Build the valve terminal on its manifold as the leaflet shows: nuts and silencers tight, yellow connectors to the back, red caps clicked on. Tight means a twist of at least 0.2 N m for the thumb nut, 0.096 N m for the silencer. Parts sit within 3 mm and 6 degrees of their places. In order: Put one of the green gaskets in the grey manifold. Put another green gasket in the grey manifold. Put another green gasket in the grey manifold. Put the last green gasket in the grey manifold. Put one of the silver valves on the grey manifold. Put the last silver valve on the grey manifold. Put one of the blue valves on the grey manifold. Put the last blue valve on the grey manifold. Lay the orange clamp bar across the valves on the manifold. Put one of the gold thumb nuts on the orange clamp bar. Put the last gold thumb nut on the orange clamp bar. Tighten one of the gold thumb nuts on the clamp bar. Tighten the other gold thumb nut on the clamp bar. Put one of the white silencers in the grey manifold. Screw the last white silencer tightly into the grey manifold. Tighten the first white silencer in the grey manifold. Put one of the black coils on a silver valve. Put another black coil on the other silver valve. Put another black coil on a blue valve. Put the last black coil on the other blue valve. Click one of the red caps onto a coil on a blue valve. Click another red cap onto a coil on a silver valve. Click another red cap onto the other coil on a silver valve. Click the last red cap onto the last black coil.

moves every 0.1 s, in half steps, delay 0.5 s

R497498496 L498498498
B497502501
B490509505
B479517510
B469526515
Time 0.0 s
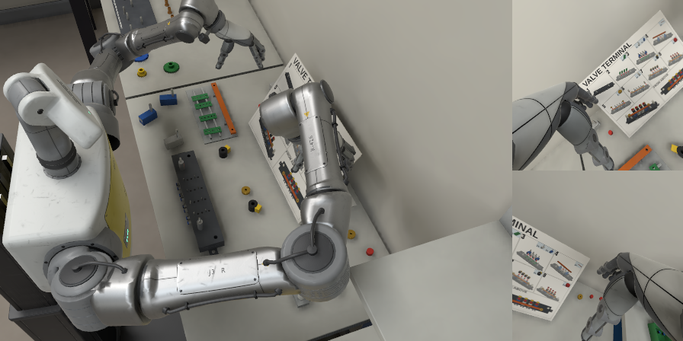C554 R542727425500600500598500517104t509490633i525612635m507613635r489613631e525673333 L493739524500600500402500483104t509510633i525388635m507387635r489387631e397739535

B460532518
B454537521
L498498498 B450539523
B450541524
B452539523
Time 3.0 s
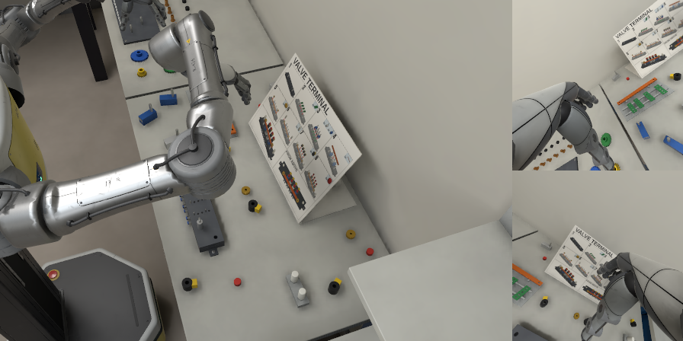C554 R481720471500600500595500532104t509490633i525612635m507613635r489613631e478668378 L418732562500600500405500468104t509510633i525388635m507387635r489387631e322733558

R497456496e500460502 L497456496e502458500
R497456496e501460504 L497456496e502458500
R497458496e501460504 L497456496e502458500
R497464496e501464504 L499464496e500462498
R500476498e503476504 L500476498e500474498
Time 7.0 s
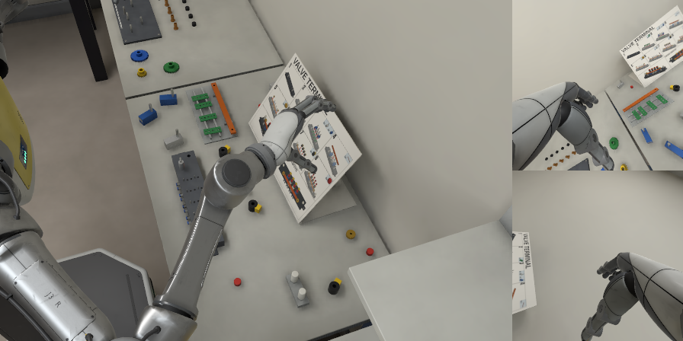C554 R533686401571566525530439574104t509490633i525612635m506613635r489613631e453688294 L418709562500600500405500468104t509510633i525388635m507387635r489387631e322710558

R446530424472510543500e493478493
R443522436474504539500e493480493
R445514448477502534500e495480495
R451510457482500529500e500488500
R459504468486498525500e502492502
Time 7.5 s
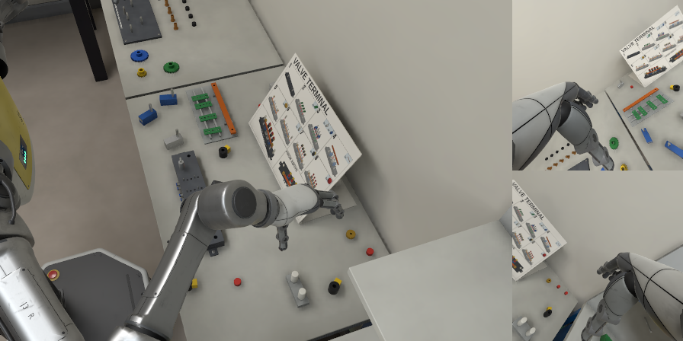C554 R525709366524597491584484551104t509490633i525612635m506613635r489613631e443680284 L418709562500600500405500468104t509510633i525388635m507387635r489387631e322710558

R468502475489498518500e502494502
R477500483494500513500
R489498492497500507500
hold
hold
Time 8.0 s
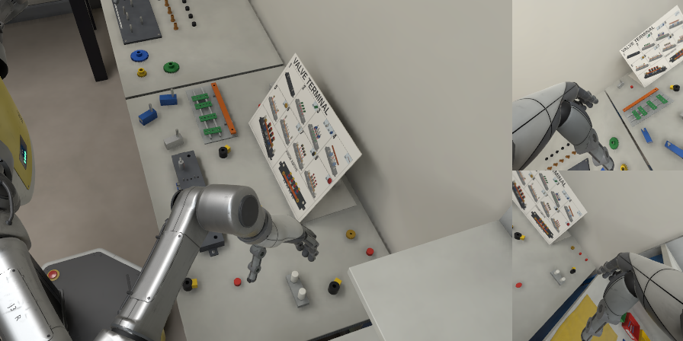C554 R512713353499597474585514550104t509490633i525612635m506613635r489613631e441676282 L418709562500600500405500468104t509510633i525388635m507387635r489387631e322710558

hold
hold
R496498499
hold
R496498499
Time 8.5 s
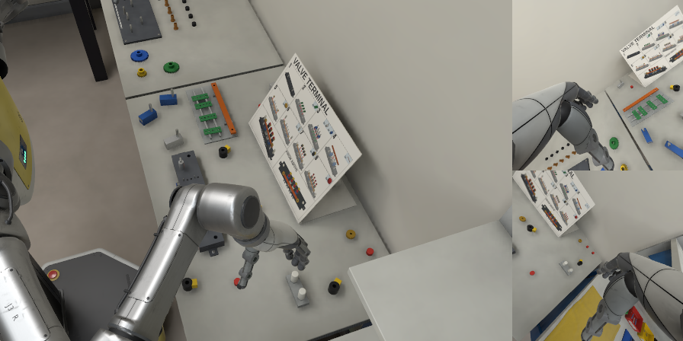C554 R508713350492595470584523550104t509490633i525612635m506613635r489613631e440674281 L418709562500600500405500468104t509510633i525388635m507387635r489387631e322710558

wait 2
R498498498
Li499500500m500502500
Li497500500m499521498r499511501
Li494500500m498547484r499545493
Li493500500m500557458r500562468
Lm502539455r501551444
Lm502515469r502522452
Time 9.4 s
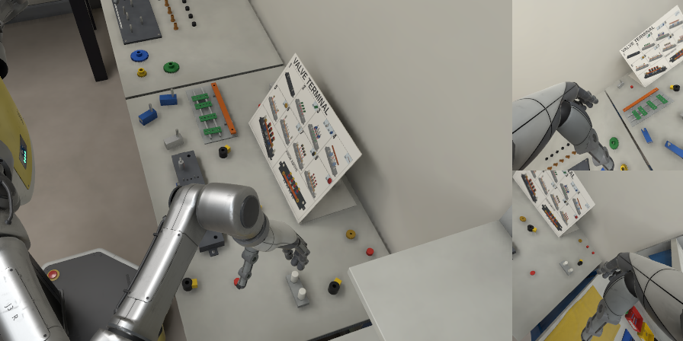C554 R508713350492595470584523550104t509490633i525612635m506613635r489613631e440674281 L418709562500600500405500468104t509510633i525388635m507387635r489387631e322710558

hold
Lm500501494r500499492
Lt500498501i499501500m500500496
L500492498t501494501i500504501m500500497
L499484496500502500500t502491500i500506500
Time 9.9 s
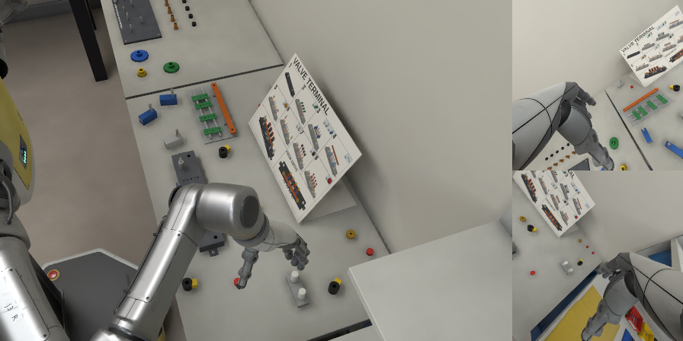C554 R508713350492595470584523550104t509490633i525612635m506613635r489613631e440674281 L418709562500600500405500468074t509510633i517389635m506452590r489456586e322710558

L509490491498512498500t502490500i500507499
L520508485498522498500i500507499
L534536474496534499500t501495499i500507499
L546560469494544499500t501493500i500509500
L551578464493550497500t502491500i500510500
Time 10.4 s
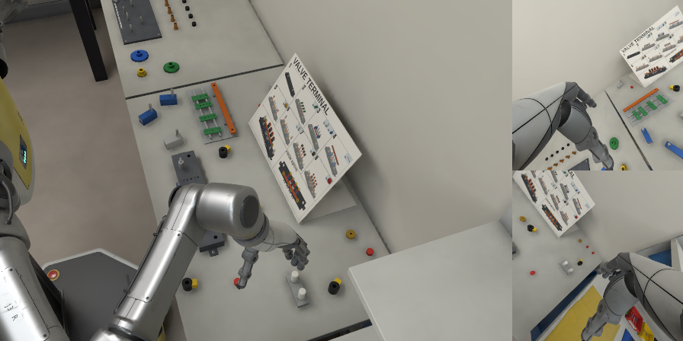C554 R508713350492595470584523550104t509490633i525612635m506613635r489613631e440674281 L418708562500600500405500468066t509507634i516395636m507453581r489456571e322709558

L551584462493552497500t502490500i500510500
L551586462493550497500t502490500i500510500e544544485
L551586464492550499500t502489500i500511500e554542485
L549588464492548499500t502491500i500510500e558538485
L549588464494548499500t501493500i500504500e562532484
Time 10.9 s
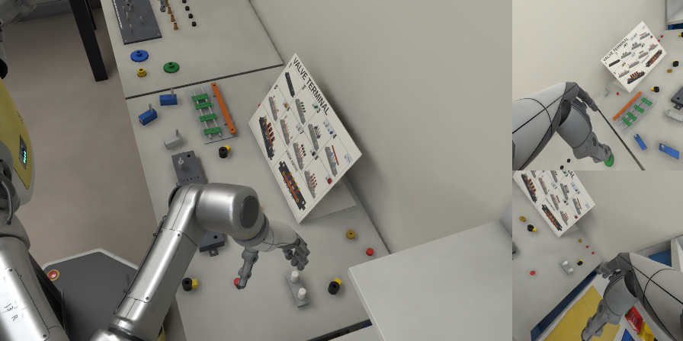C554 R508713350492595470584523550104t509490633i525612635m506613635r489613631e440674281 L428719555500600496400500500044t512492634i516410635m507453580r489456571e328713558

L549588464494548501500t500501500e568530483
L547586466494546501500t500492499i501512498m500500498r500500499
L547588466494544501500t500501500i500501500m500499500r500501500
L547588466496544501500t500498501i499499501m500500501
L545588467496544503500t500495500i500503500m500500501
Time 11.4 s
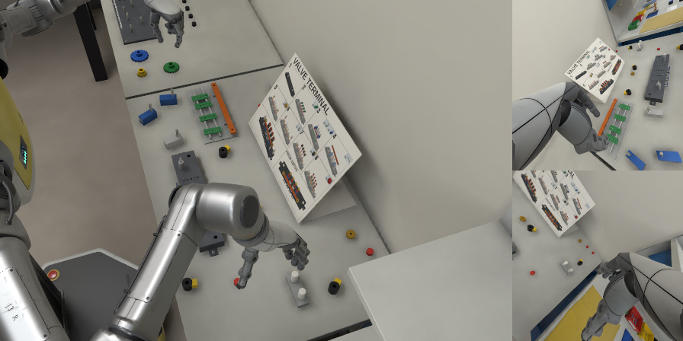C554 R508713350492595470584523550104t509490633i525612635m506613635r489613631e440674281 L442742546496599490410501544022t514477634i517424635m507453580r489456571e341723554

L545590467496544503500t501481495i502519494m500500497r500499498
L543590467496542503500t500499500i500498500m499500500r500499500
L542590469498540502500m500500501
L534582474500534502500
L527572480500526502500
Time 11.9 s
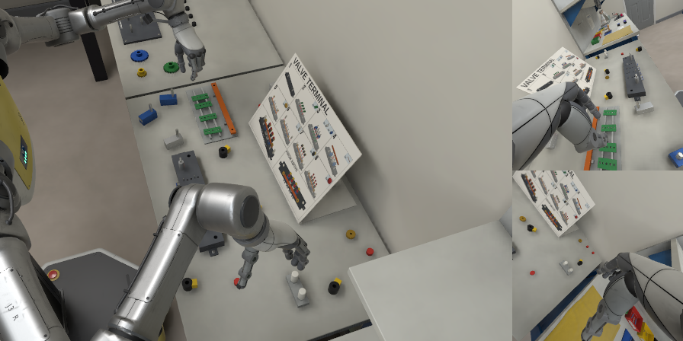C554 R508713350492595470584523550104t509490633i525612635m506613635r489613631e440674281 L454765538489599488435502576017t515473634i517428636m507453580r489457571e361729549

L516554487500518502500
L507536493t500501500
L502518498
hold
hold
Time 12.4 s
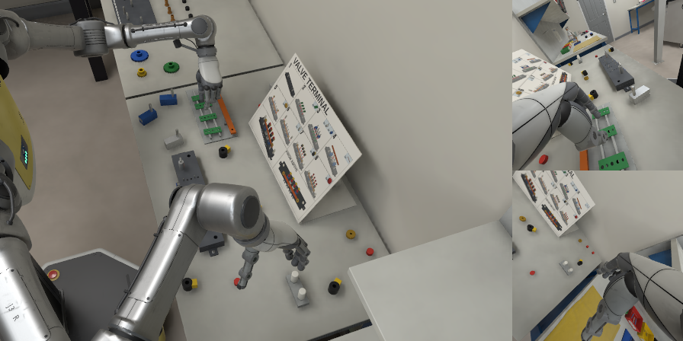C554 R508713350492595470584523550104t509490633i525612635m506613635r489613631e440674281 L465788531482598489463504593016t515472634i517426635m507453580r489456571e384730539

hold
hold
hold
L496498501
hold
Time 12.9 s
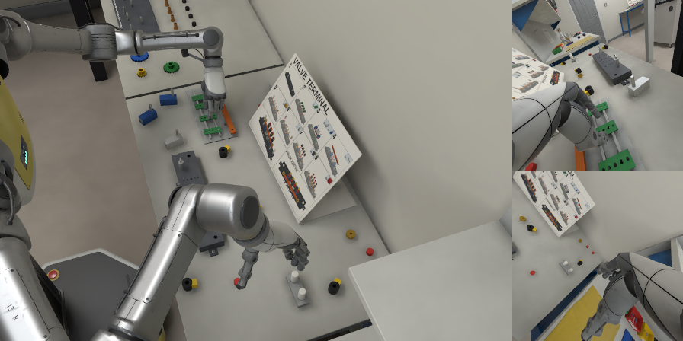C554 R508713350492595470584523550104t509490633i525612635m506613635r489613631e440674281 L466793530481598490467503594017t515473634i517426636m507453580r489456571e388731537

L496496501
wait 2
L496500499
L496508499500502500500
L496516499
L498522500500502500500
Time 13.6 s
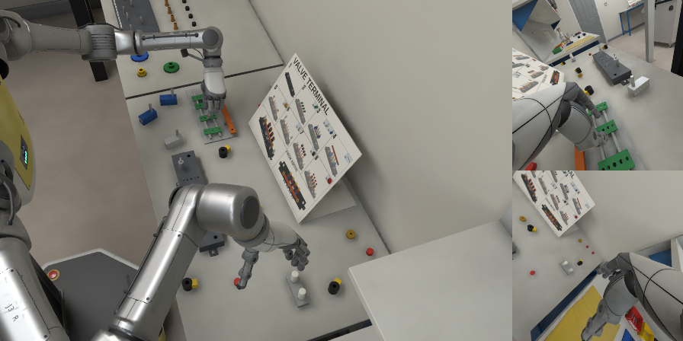C554 R508713350492595470584523550104t509490633i525612635m506613635r489613631e440674281 L466793530481598490467503594017t515473634i517426636m507453580r489456571e388731537

L498526500
L498522500
L496514501
L496506501
hold
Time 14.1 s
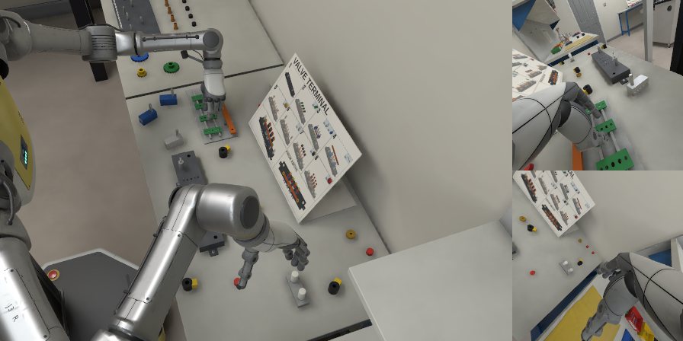C554 R508713350492595470584523550104t509490633i525612635m506613635r489613631e440674281 L465796530481598490468503595017t515473634i517426636m507453580r489456571e389731536

hold
hold
Lt500499500i499502500
L498498500t501496500i500505500
hold
